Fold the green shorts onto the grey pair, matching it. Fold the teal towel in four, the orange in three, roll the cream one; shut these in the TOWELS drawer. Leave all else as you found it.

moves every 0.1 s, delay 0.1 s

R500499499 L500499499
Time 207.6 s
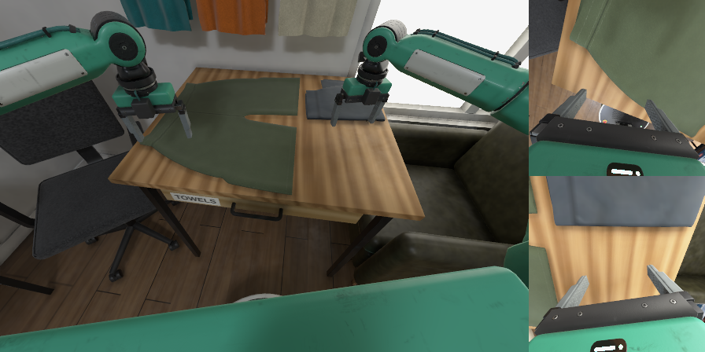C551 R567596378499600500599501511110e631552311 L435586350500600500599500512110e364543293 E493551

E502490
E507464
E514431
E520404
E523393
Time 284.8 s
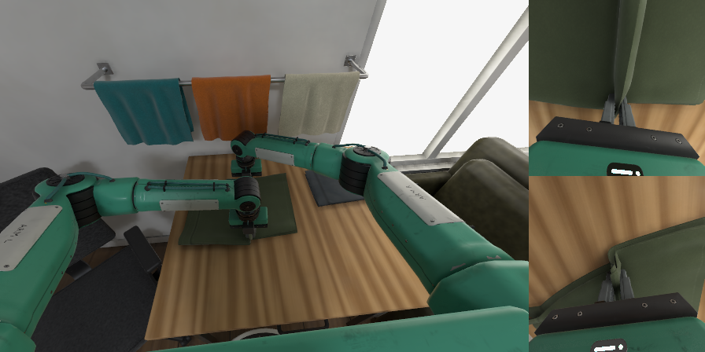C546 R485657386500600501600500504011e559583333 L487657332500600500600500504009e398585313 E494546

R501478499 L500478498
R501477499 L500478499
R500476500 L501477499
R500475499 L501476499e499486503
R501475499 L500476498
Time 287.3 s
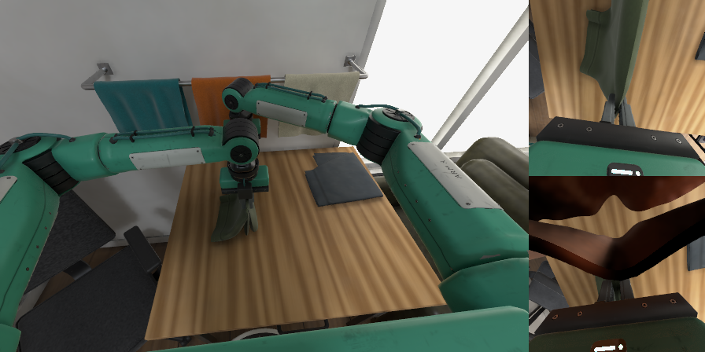C546 R483614386499600507600500508011e564561337 L487613331500600500600500508008e397563316 E494546

R498479497503499500500 L500480498500498500500
R497480497503498500500 L501481497500498500500
R495484495503497500500 L500484496499497500500
R492486492504496500500 L499486494499496500500
R490488490505495501500e498491500 L498488492500495500500
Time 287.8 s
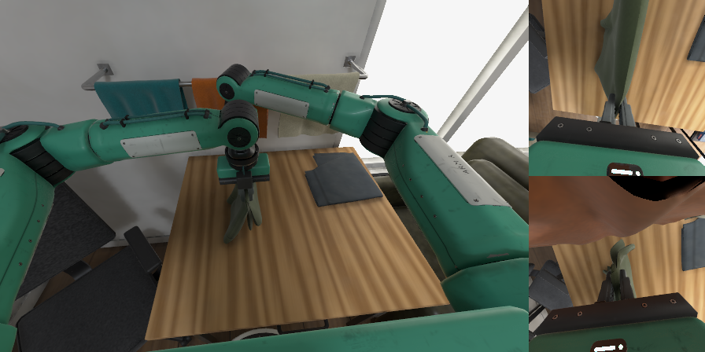C546 R481605384498599513599500512011e565557337 L487605330500600499599500513008e396558317 E494546

R488488488505495501500 L498488491501495500500
R487487487505495500500 L498488490500494500500
R487488487506495500500 L498489489500494500500
R488490488506495501500 L498491489500495500500
R489490489505495501500 L498491490500495500500
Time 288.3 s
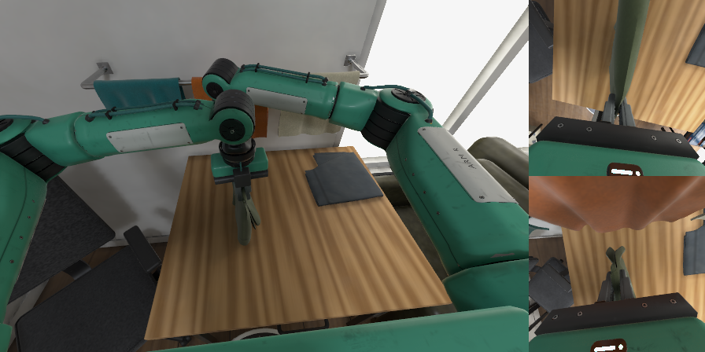C546 R474599378496597522598499522011e564552337 L486598325500600500597499522008e395555316 E494546

R490491490504495500500 L499492492500495501500
R492493492504496500500 L499494494500496501500
R496496495 L500496496
R499498498501499500500 L500498498500499500500
L501499499
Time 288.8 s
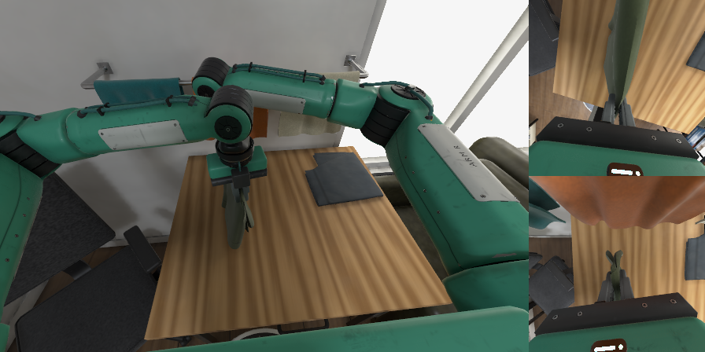C546 R470596375495596527596498527011e562550337 L485596323500600500596500528008e395553316 E494546

hold
hold
hold
hold
R501499499
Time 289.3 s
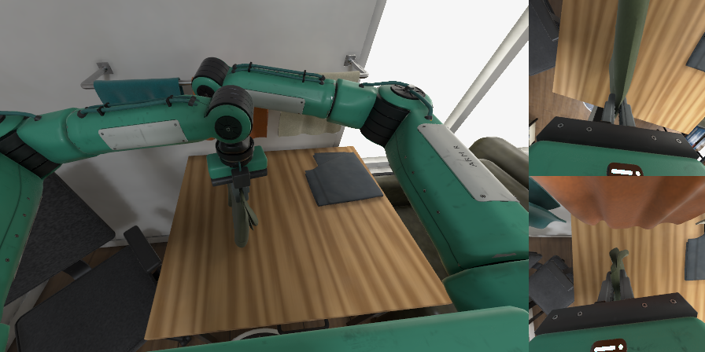C546 R470596375495596527596498527011e562550337 L485596323500600500596500528008e395553316 E494546

B503497499
B509488496
B515480493
R505500502500500501500 B517478493
B512485495
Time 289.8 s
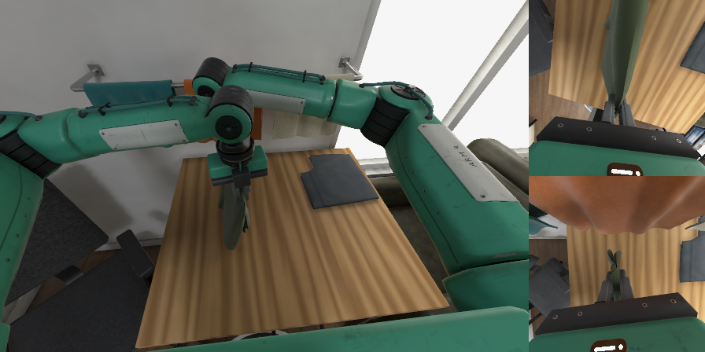C546 R471596376494596527596498527011e563550337 L486596323500600500596500528008e395554316 E494546

hold
B500499500
B500499500
B502498499
B503497498
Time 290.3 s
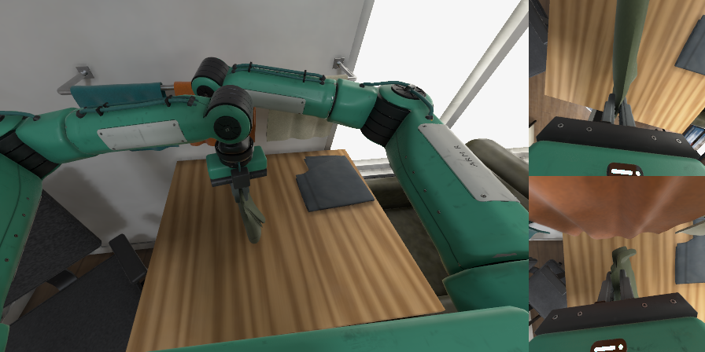C546 R470596375495596527596498527011e563550338 L486596323500600500596500528008e396554317 E494546

B504496498
B504495499
B504494499
B504494498
B505494498
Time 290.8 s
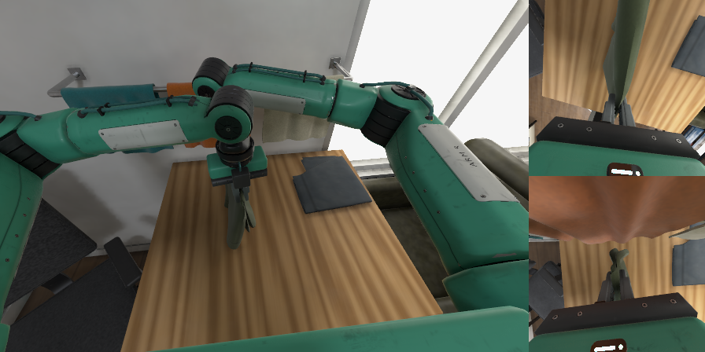C546 R470596375494596527596498527011e563550337 L485596323500600500596500528008e395553316 E494546

B506493498
B506492497
B506492497
B506492497
B507491497
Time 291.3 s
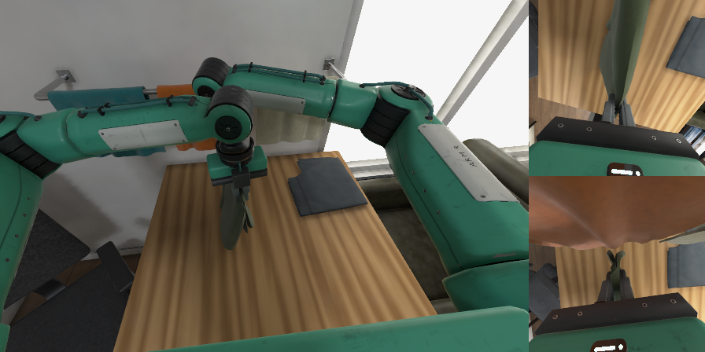C546 R470596375494596527596498527011e562550337 L485596323500600500596500528008e395553316 E494546

B507491497
B507491498
B507492497
B506492497
B506492497
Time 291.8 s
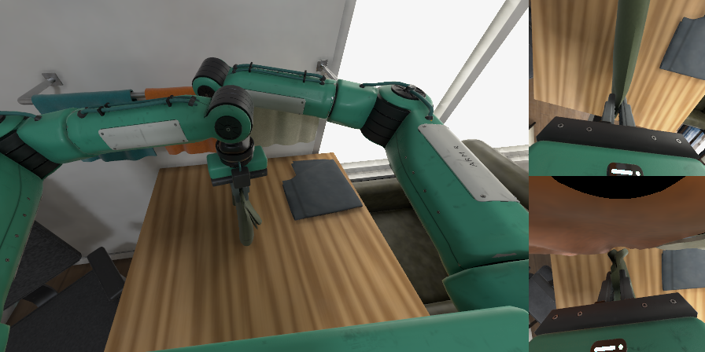C546 R470596375494596527596498527011e562550336 L485596323500600500596500528008e395553316 E494546

B506492498
B506492498
B506493498
B505493497
B504494498
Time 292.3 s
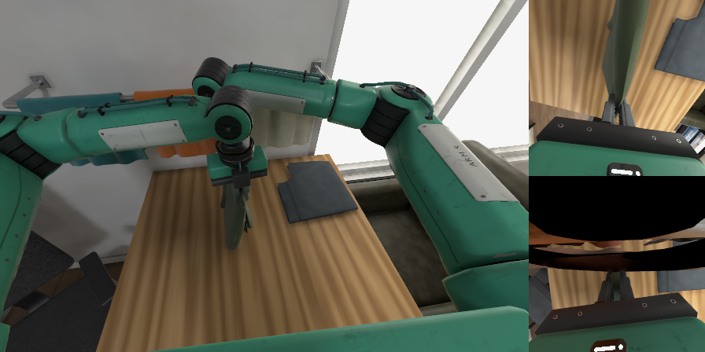C546 R470596375494596527596498527011e562550336 L485596323500600500596500528008e395553316 E494546

B504495498
B504496498
B503496499
B503497499
B502497499
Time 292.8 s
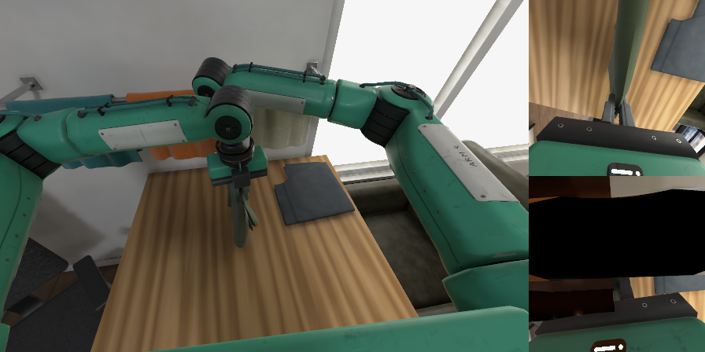C546 R470596375494596527596498527011e562550337 L485596323500600500596500528008e395553316 E494546

hold
hold
hold
B501500500
hold
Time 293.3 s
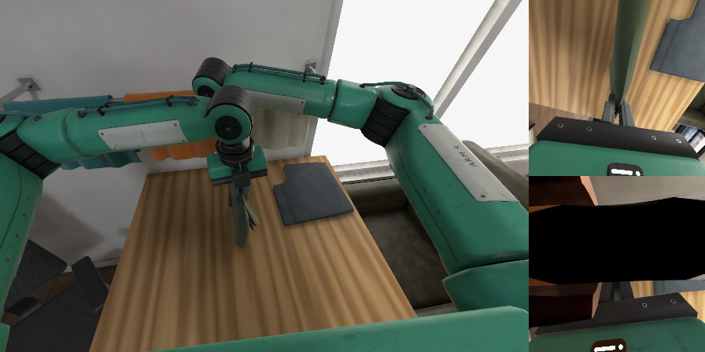C546 R470596375494596527596498527011e562550337 L485596323500600500596500528008e395553316 E494546

B501499500
B501498499
hold
B501498499
B502498500
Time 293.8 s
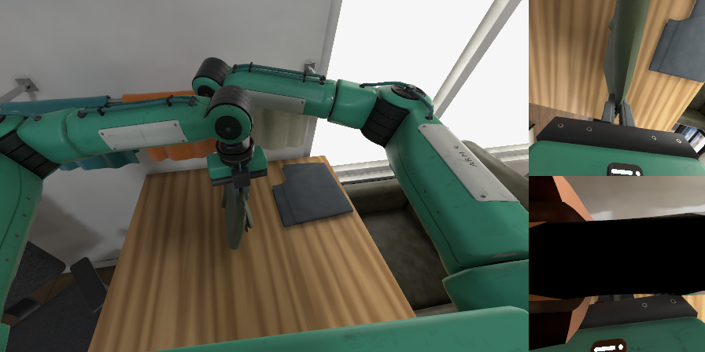C546 R470596375494596527596498527011e562550337 L485596323500600500596500528008e395553316 E494546

B502498500
B502497499
B502497499
B502497499
B503497499
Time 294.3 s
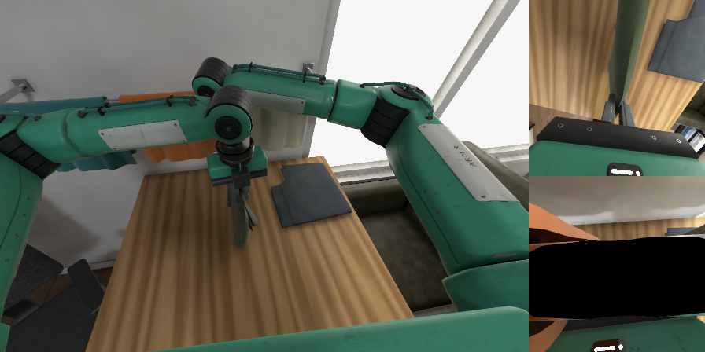C546 R470596375494596527596498527011e562550337 L485596323500600500596500528008e395553316 E494546

B503496499
B503496499
B503496498
B503496498
B503496499
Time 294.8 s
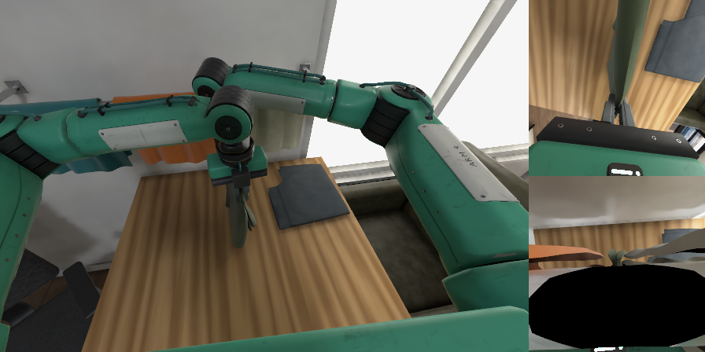C546 R470596375494596527596498527011e562550336 L485596323500600500596500528008e394553315 E494546

B503496499
B503496499
B503496498
B504496498
B504496499
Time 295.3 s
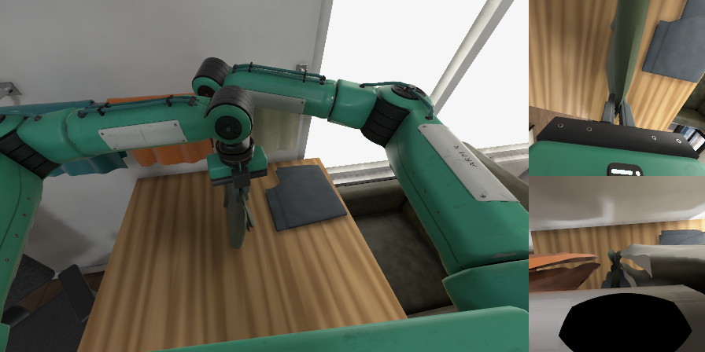C546 R470596375494596527596498527011e562550337 L485596323500600500596500528008e395553316 E494546

B503495499
B503495498
B503496498
B503496499
B503496499
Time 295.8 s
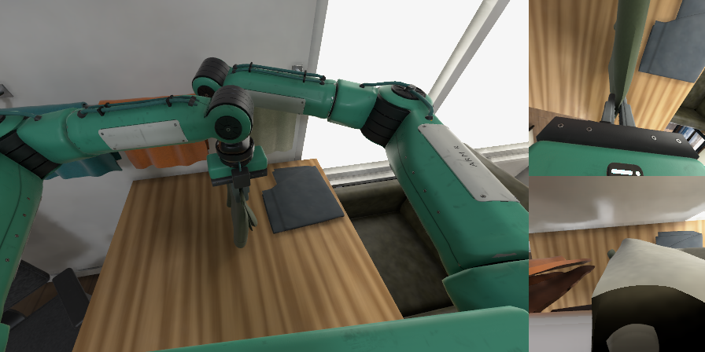C546 R470596375494596527596498527011e562550337 L485596323500600500596500528008e394553316 E494546

B504496499
B504496498
B503496499
B503496499
B503496499
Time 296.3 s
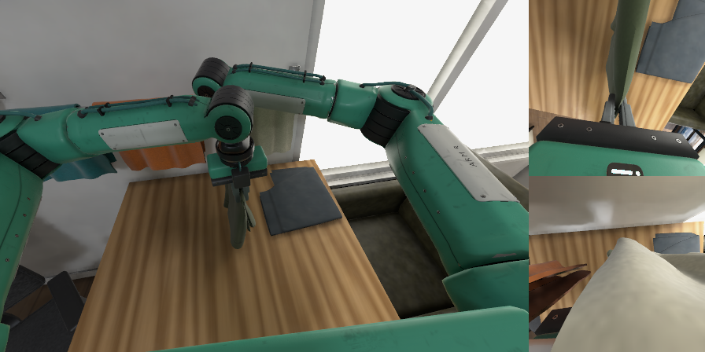C546 R470596375494596527596498527011e562550337 L485596323500600500596500528008e395553316 E494546

B502497499
B502497499
B502497499
B502497499
B502498499
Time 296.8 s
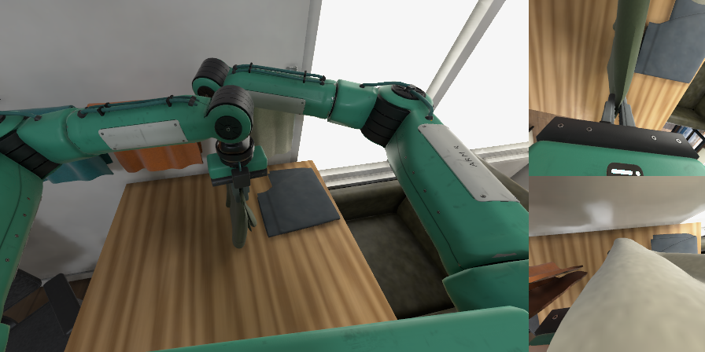C546 R470596375494596527596498527011e562550337 L485596323500600500596500528008e395553316 E494546

B502498499
B502498499
B502498499
hold
B501499500
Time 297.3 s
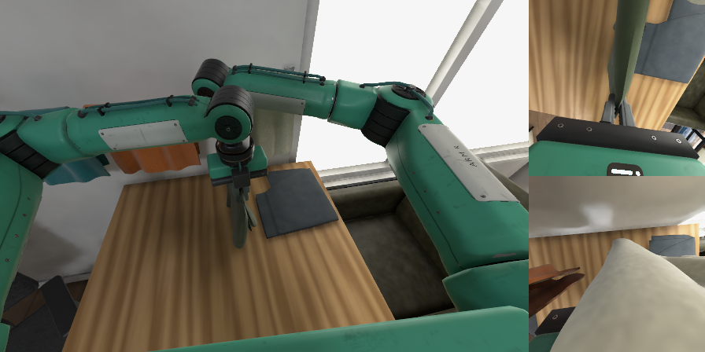C546 R470596375494596528596498527011e562550337 L485596323500600500596500528008e395553316 E494546

hold
hold
hold
B501499499
B502497499
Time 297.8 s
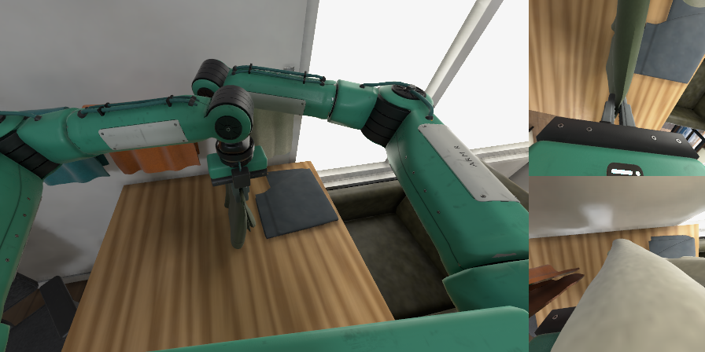C546 R470596375494596528596498527011e563550337 L485596323500600500596500528008e395554316 E494546

B503495499
B505494498
B506493497
B506492497
B505493498
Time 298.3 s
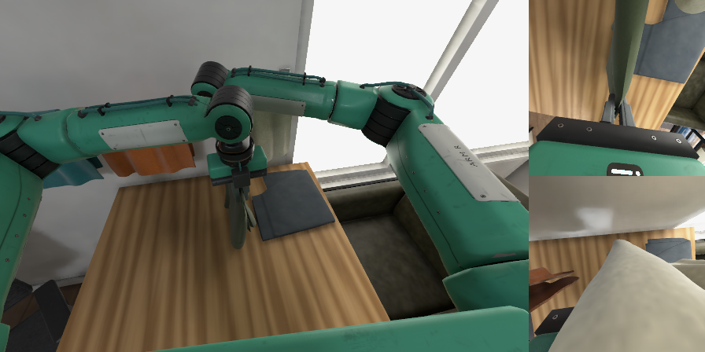C546 R470597375494595532596497528011e563550337 L485596323500600500596500528008e395554317 E494546

B504495498
B503496499
hold
hold
hold
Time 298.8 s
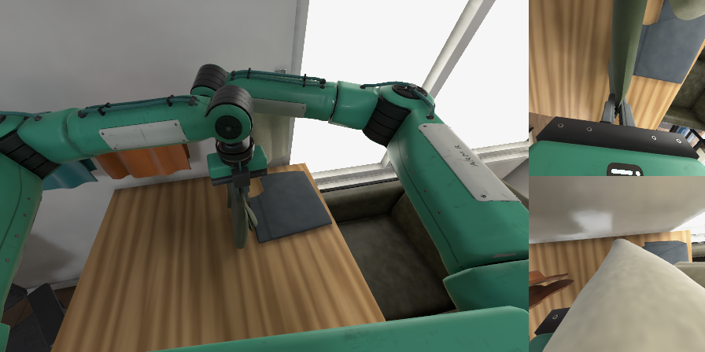C546 R469597375494594533596496528011e563550338 L485596324500600500596500528008e395554317 E494546

R500499500500500500500
hold
E499500
E493500
R501498499 E487500
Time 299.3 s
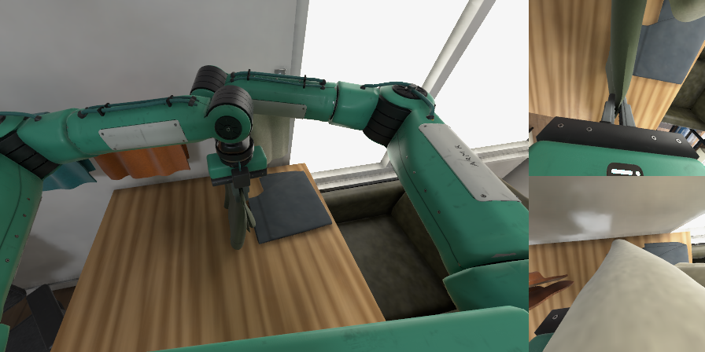C546 R468597374494594535596496529011e562550337 L485596323500600500596500529008e394554315 E494546

E488500
hold
hold
hold
hold
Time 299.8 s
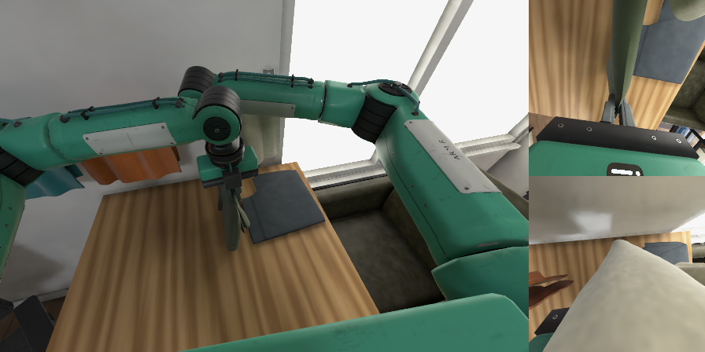C546 R462597373492594534594496533011e558550340 L481596322500600500595500533008e391554311 E491546

hold
hold
hold
hold
hold
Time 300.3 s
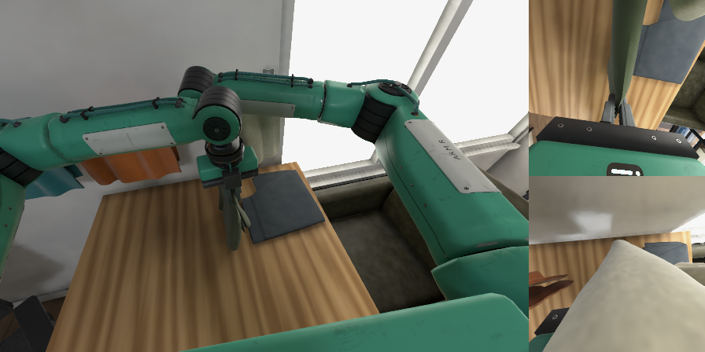C546 R462597373492594534594496533011e558550340 L481596322500600500595500533008e391554311 E491546

hold
R502498496 L501499496
R503498493 L502499493
R504498490 L504498490
R504499488 L505498488
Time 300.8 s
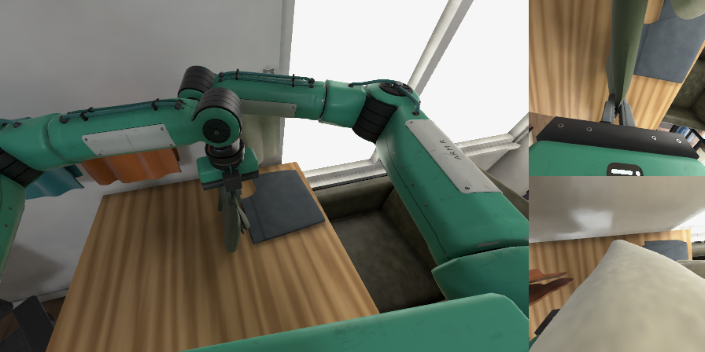C546 R463597370492594533595496532011e559550340 L481596320500600500595500533008e391553311 E491546

R505499487 L505499487
R504498488 L504499487
R503498490 L503499489
R503499492 L503499492
R502499495 L502499495
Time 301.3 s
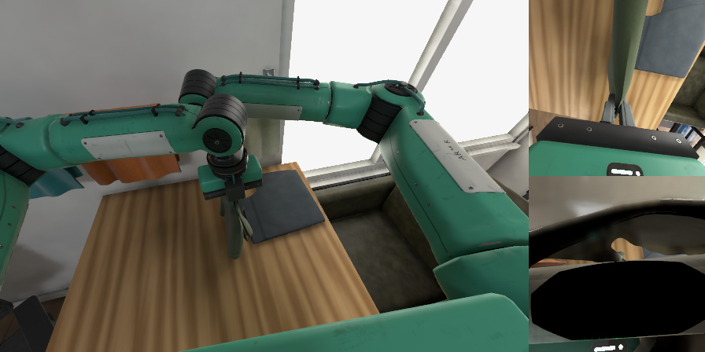C546 R465597365492594533594496533011e560550340 L483596315500600500595500533008e392553312 E491546

hold
hold
hold
hold
hold
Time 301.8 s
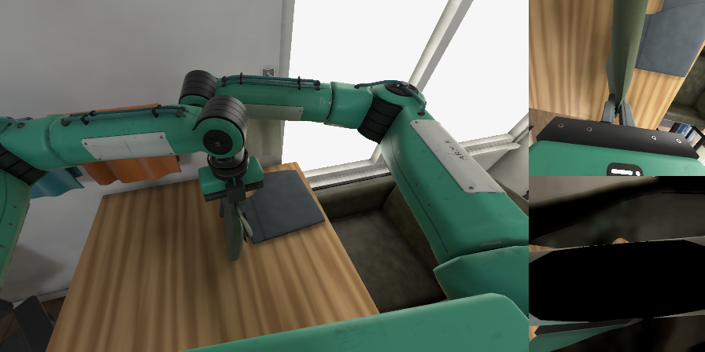C546 R465597365492594533594496533011e561550340 L483596314500600500595500533008e393553312 E491546

hold
hold
hold
hold
hold
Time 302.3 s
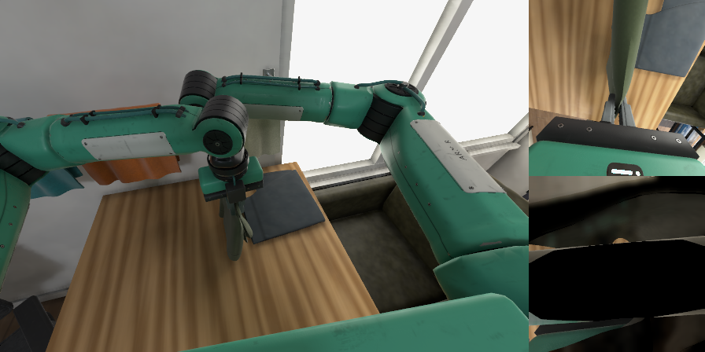C546 R465597365492594533594496533011e561550340 L483596314500600500595500533008e393553312 E491546

hold
hold
hold
hold
hold
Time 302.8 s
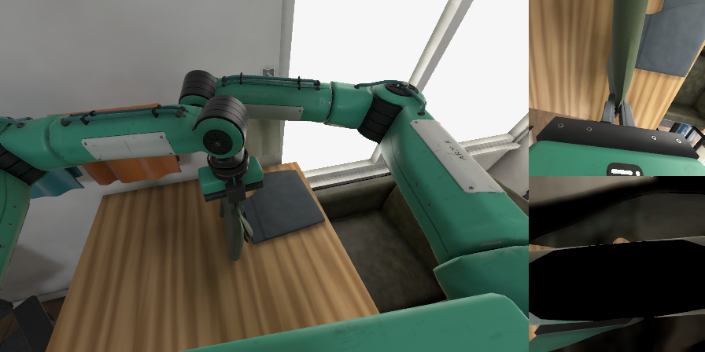C546 R465597365492594533594496533011e561550340 L483596314500600500595500533008e393553312 E491546

R500500499502500501500 L500500500503500501500
R500502501504500501500 L500502501506500501500
R501503502504500501500 L500503501507500502500
R500504502504500502500 L500504502508500502500
R500505503505501502500 L500505502509500502500
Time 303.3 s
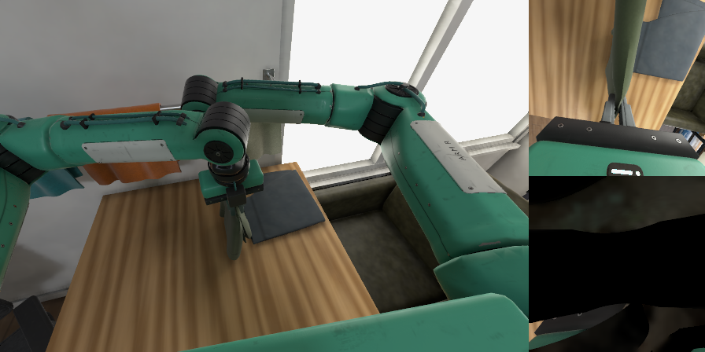C546 R465598366491592538595496532011e562551340 L483598316497600510595500533008e393552312 E491546

R500505504505501502500 L499506502509500502500
R500505504505500502500e502501500 L499506502509500502500
R500506504505500502500 L499506502509500502500
R500506504505500502500 L500506502508501502500
R501506504504500501500 L500505502507501502500
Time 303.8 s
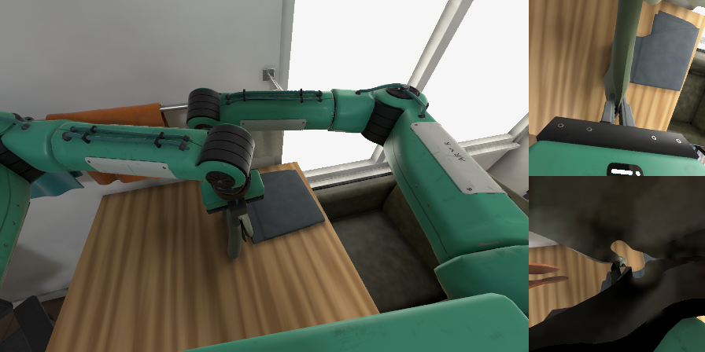C546 R465602368488588545595497531011e563552340 L482602317494597525595498532008e395552313 E491546

R503506505503500501500 L502505502504500501500
R505506505 L505505503502500500500
R507506506 L507506505501500500500
R509506506501500500500 L509506506
R510506507 L511506506501500500500
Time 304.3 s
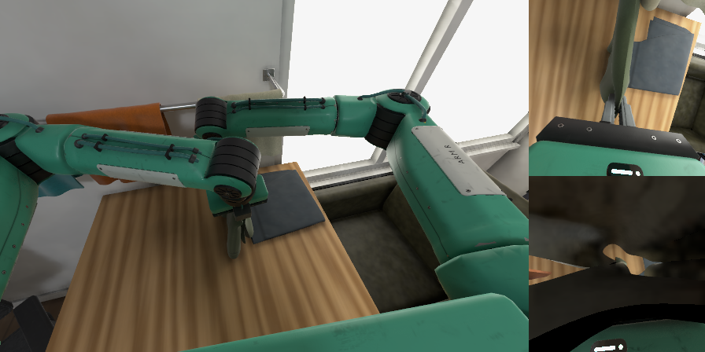C546 R467606372488587547595496531011e566555340 L485606320493596529595498532008e397553314 E491546

R510506507502500500500 L511506506
R510506507 L511506506501500500500
R510507506 L511506505
R511507507500500501500 L512507506
R512508507 L512508506
